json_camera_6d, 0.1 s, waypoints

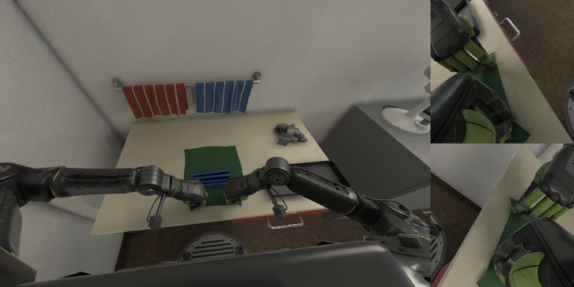R 71 219 548, -2 63 77, -100 4 -6, 0, tips 17 51 120, 22 58 126, 5 49 123, -12 48 122, -28 51 109. L -70 226 543, 2 63 78, -99 10 -6, 0, tips 16 -44 121, 21 -58 125, 4 -56 125, -13 -52 122, -28 -54 109. Base. Head -6 50. Camera 1357, 0 -64 -77
{"right": {"position": [0.071, 0.219, 0.548], "rotation": [0.067, 0.774, -0.630, -0.998, 0.041, -0.055], "gripper": 0.000, "thumb": [0.017, 0.051, 0.120], "index": [0.022, 0.058, 0.126], "middle": [0.005, 0.049, 0.123], "ring": [-0.012, 0.048, 0.122], "little": [-0.028, 0.051, 0.109]}, "left": {"position": [-0.070, 0.226, 0.543], "rotation": [0.119, 0.769, -0.628, -0.993, 0.103, -0.062], "gripper": 0.000, "thumb": [0.016, -0.044, 0.121], "index": [0.021, -0.058, 0.125], "middle": [0.004, -0.056, 0.125], "ring": [-0.013, -0.052, 0.122], "little": [-0.028, -0.054, 0.109]}, "base": [0.000, 0.000, 0.000], "head": [-0.099, 0.880]}

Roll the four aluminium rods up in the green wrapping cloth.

{"right": {"position": [0.075, 0.221, 0.551], "rotation": [0.068, 0.772, -0.632, -0.998, 0.050, -0.046], "gripper": 0.000, "thumb": [0.018, 0.057, 0.117], "index": [0.021, 0.043, 0.120], "middle": [0.004, 0.048, 0.122], "ring": [-0.012, 0.048, 0.122], "little": [-0.028, 0.051, 0.109]}, "left": {"position": [-0.072, 0.227, 0.544], "rotation": [0.118, 0.775, -0.621, -0.993, 0.090, -0.077], "gripper": 0.000, "thumb": [0.017, -0.055, 0.117], "index": [0.021, -0.047, 0.121], "middle": [0.004, -0.050, 0.122], "ring": [-0.013, -0.051, 0.122], "little": [-0.028, -0.054, 0.109]}, "base": [0.000, 0.000, 0.000], "head": [-0.097, 0.879]}
